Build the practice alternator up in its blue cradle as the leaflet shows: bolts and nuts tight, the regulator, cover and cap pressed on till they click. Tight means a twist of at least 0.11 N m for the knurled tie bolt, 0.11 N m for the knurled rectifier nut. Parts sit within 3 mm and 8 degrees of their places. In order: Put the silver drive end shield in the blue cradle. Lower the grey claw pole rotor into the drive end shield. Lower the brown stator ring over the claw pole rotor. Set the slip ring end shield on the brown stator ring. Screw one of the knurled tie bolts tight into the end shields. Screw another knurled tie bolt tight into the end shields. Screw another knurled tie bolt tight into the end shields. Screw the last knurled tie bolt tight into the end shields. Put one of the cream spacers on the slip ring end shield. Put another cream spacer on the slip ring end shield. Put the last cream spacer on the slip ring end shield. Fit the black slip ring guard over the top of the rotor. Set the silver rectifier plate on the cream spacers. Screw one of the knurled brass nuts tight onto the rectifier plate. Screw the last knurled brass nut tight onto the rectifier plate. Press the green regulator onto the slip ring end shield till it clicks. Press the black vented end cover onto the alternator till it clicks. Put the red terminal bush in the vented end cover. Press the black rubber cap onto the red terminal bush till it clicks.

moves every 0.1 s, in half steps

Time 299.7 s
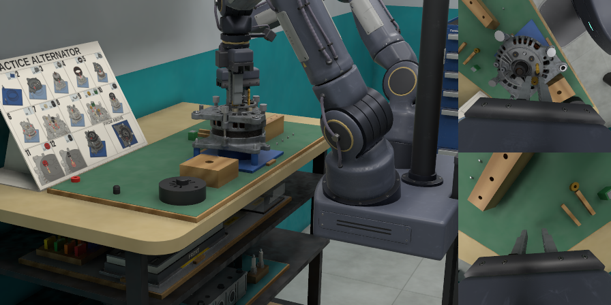C516 R508623766500600500407500463030e576529750 L506597688500600500524500403014e524514615

L500500498500608500500
L500500498500610500500
L500500498500606500514
L500500498500566500506
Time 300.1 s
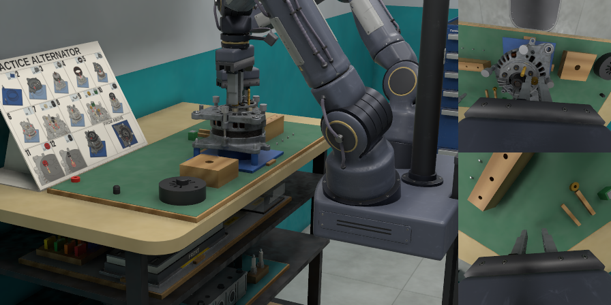C516 R508623766500600500407500463030e576529750 L506597688501600500450500413014e520516614

L500500498500520500500
L500500498500460500500
L500498498500412500500
L504496500500390500500
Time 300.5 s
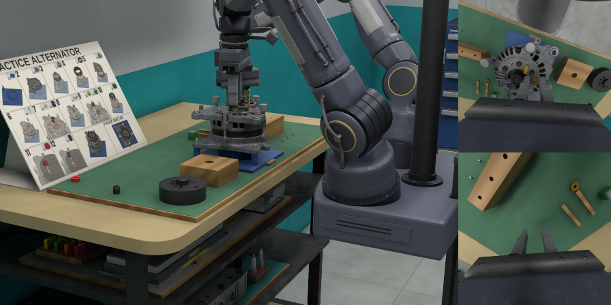C516 R508623766500600500407500463030e576529750 L505597688501600500485500401020e521516614

L504498498500388502500
L502498498500388500500
L502498498500388500500
L502498500500388500500
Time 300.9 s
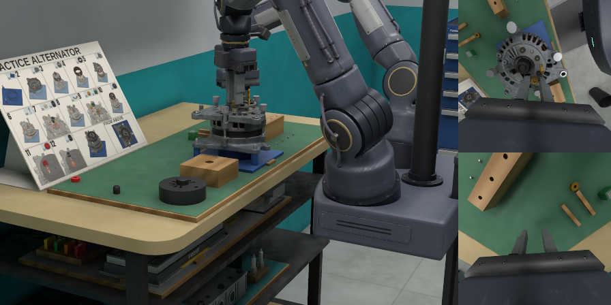C516 R508623766500600500407500463030e576529750 L505596688501600500563500422020e525513616

L502500500500388500500
L500500498500386500500
L502498498500390500500
L502498498500390500500
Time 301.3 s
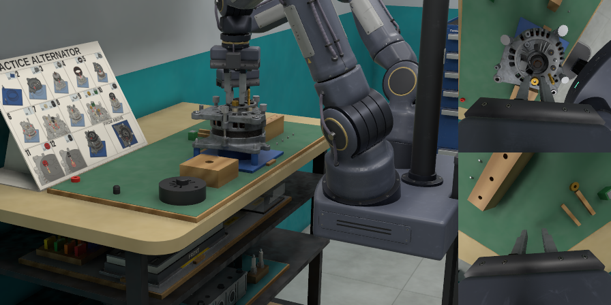C516 R508623766500600500407500463030e576529750 L505596688500600501600500495020e529511617

L502498498500390500500
L500500498500388500500
L502500498500388500500
L502500498500386500500
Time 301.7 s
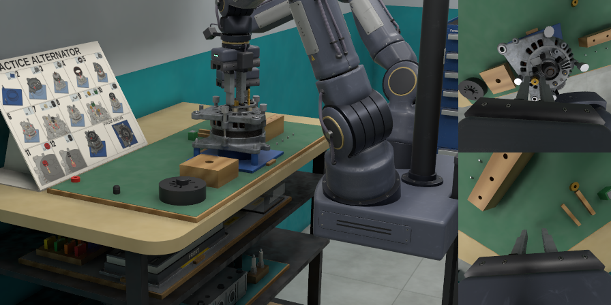C516 R508623766500600500407500463030e576529750 L505597688500600500571500571020e533510619

L502498498500388500500
L502498498500388500500
L502498500500390500500
L500498498500390500500e524496517
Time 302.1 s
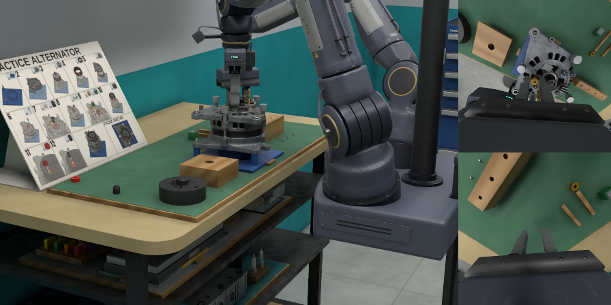C516 R508623766500600500407500463030e576529750 L505596688500600500496500600020e537509622

L502498498500388500500
L502498498500386500500
L502500498500390500500
L502500498500390502500
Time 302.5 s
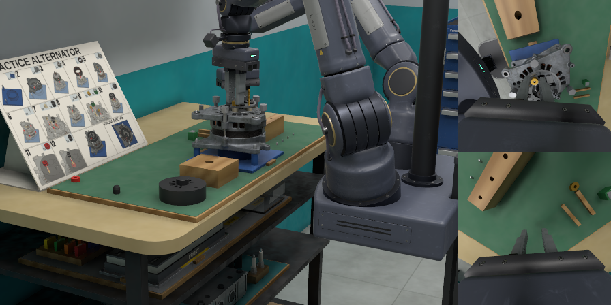C516 R508623766500600500407500463030e576529750 L505596688500600500423500563020e542508625

L502500498500388502500
L502498498500388500500
L500498498500396500480
L500498498500440500500
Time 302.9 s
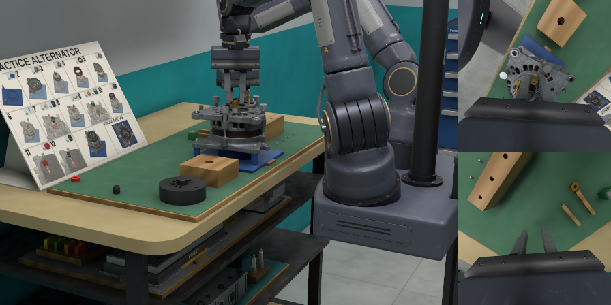C516 R508623766500600500407500463030e576529750 L505596688500600499400500492019e547507629

L502500500
hold
hold
hold
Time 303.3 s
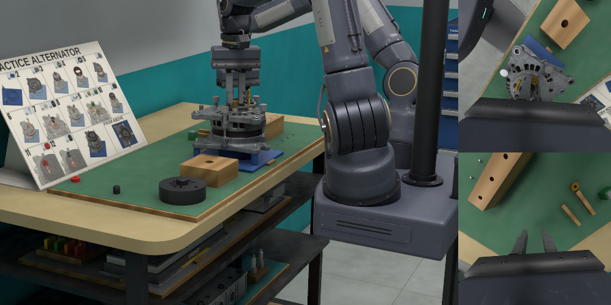C516 R508623766500600500407500463030e576529750 L506596688500600499401500489014e548507629

hold
L500500498500546500500
L500500498502592500500
L500500498502612500500
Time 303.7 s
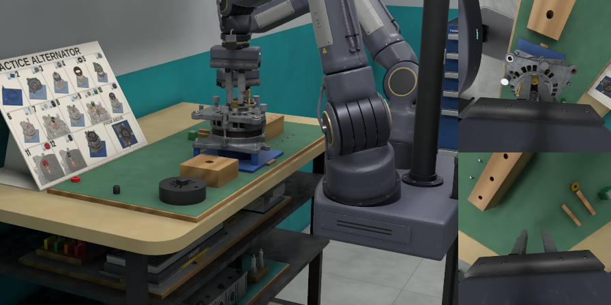C516 R508623766500600500407500463030e576529750 L506596688500600499405500532014e545508628

L500500498500614500500
L500500498500610500500
L500500498502610500500
L500500498502612500500
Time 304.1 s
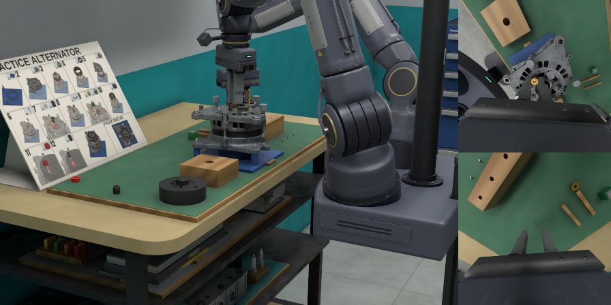C516 R508623766500600500407500463030e576529750 L506596688500600500460500591014e541508624

L500500498500614502500
L500500498500610502500
L500500498500612500500
L500500498500610500500
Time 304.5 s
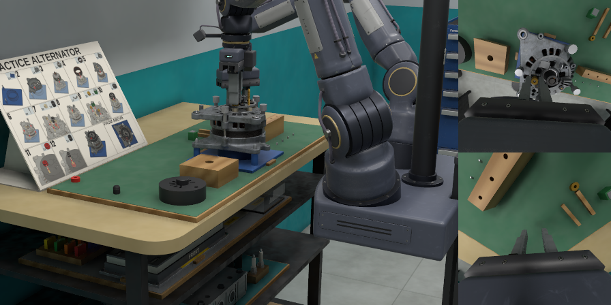C516 R508623766500600500407500463030e576529750 L506596688500600500540500591014e536509621

L500500498500612500500
L500500498500610500500
L502500498500608500500
L502500498500608500500
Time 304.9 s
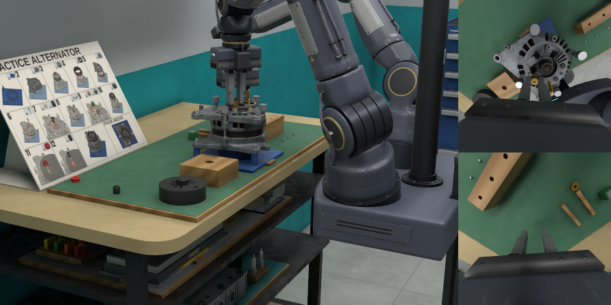C516 R508623766500600500407500463030e576529750 L505596688500600500594500533014e532510619

L502500498500612500500
L502500498500612500500
L502500498500610500500
L502500498500612500500
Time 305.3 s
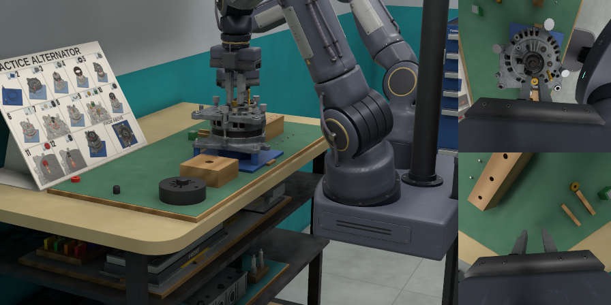C516 R508623766500600500407500463030e576529750 L505597688500600500588500452014e528512617

L502500498500612500500
L502500498500610500500
L502500498500612500500
L502500498500610500500
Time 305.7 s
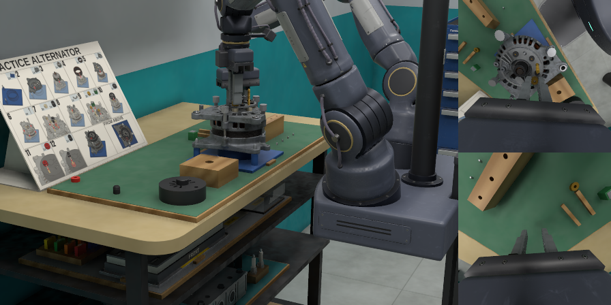C516 R508623766500600500407500463030e576529750 L505597688500600500525500403014e524514615

L502500498500610500500
L502500498500612500500
L502500498500602500514
L502500498500570500506
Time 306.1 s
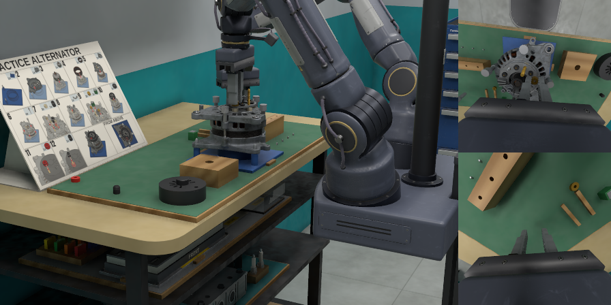C516 R508623766500600500407500463030e577529750 L505597688500600500451500413014e520516614

L502500498500520500500
L502500498500462500500
L502498498500414500500
L502496500500392500500
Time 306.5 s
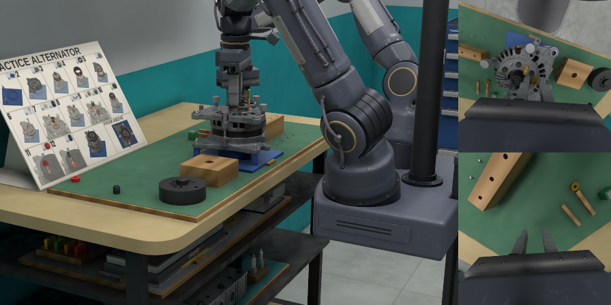C516 R508623766500600500407500463030e577529750 L506597688500600500485500401020e521516614

L500496500500386500500
L500498498500388500500
L502500498500386500500
L502500498500390500500
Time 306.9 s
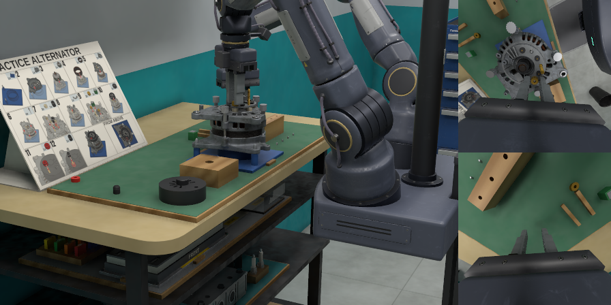C516 R508623766500600500407500463030e576529750 L505597688501600500564500423020e525513616

L502498498500388500500
L502498498500390500500
L502498500500388500500
L502498500500386500500
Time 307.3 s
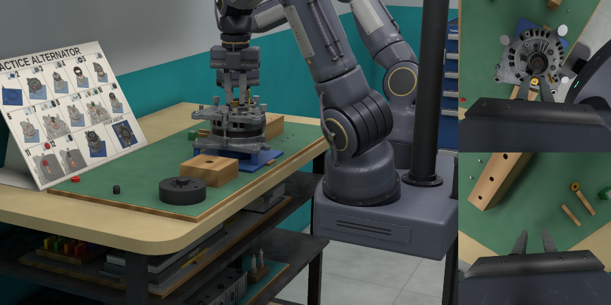C516 R508623766500600500407500463030e576529750 L505596688500600500600500496020e529511618

L502498498500388500500
L500500498500390500500
L500500498500390500500
L502500498500388500500
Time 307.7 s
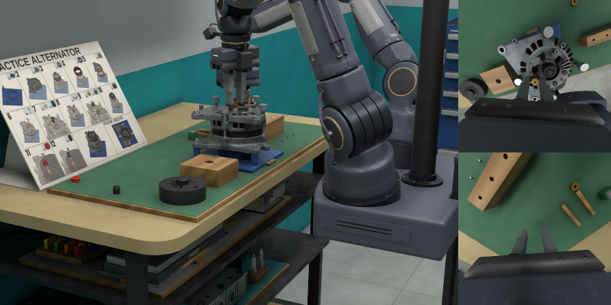C516 R508623766500600500407500463030e576529750 L505597688500600500571500570020e533510619

L502498498500386500500
L502498498500388500500
L502498498500388500500
L502500498500386500500
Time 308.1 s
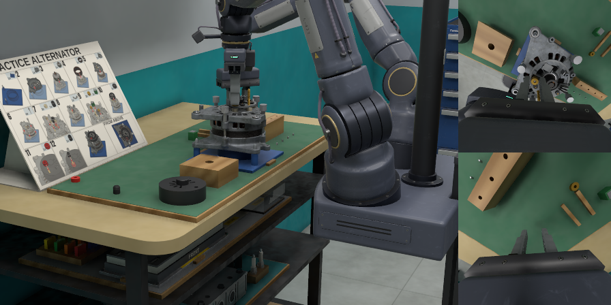C516 R508623766500600500407500463030e576529750 L505596688500600500495500600020e537509622

L502500498500388500500
L502498498500390500500e524494519
L502498498500388500500
L502498500500386502500
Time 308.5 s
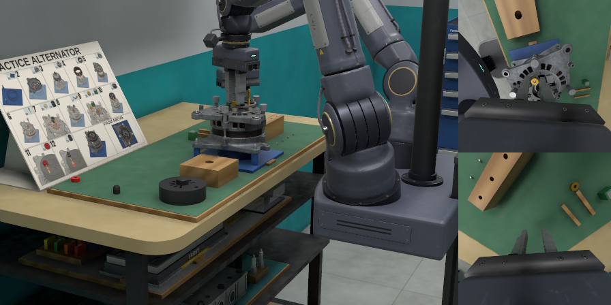C516 R508623766500600500407500463030e576529750 L505596688500600500422500563020e542508625

L502500498500388502500
L502500498500390500500
L500498498500398500480
L500498498500438500500
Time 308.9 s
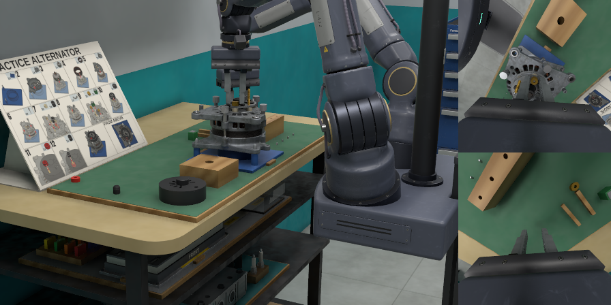C516 R508623766500600500407500463030e576529750 L505596688500600499400500492020e547507629

L502498498500480500500
L502500498
hold
L500500498500502500500
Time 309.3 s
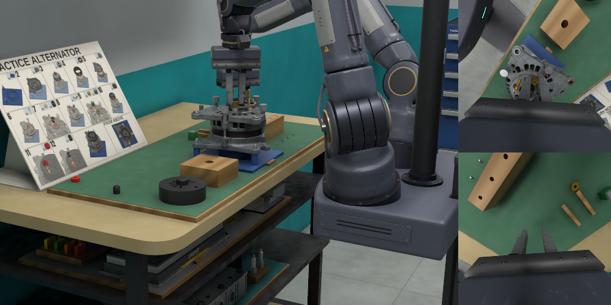C516 R508623766500600500407500463030e576529750 L506596688500600499401500489014e547507629

hold
hold
hold
L500500498500546500500
L500500498502592500500
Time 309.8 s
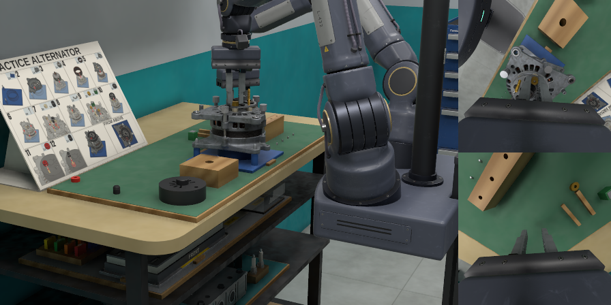C516 R508623766500600500407500463030e576529750 L505596688500600499400500503014e547507629

L500500498502608500500
L500500498500612500500
L502500498500610500500
L502500498500612500500
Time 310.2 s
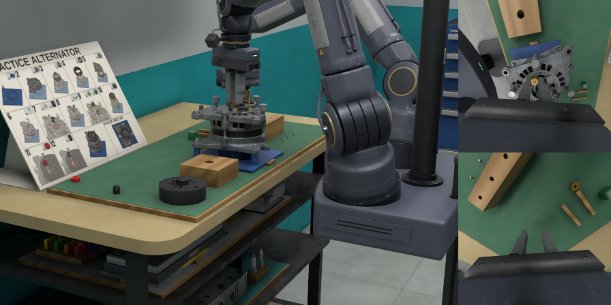C516 R508623766500600500407500463030e576529750 L505596688500600500434500575014e542508625

L502500498500610500500
L502500498500612500500
L502500498500612500500
L502500498500610500500
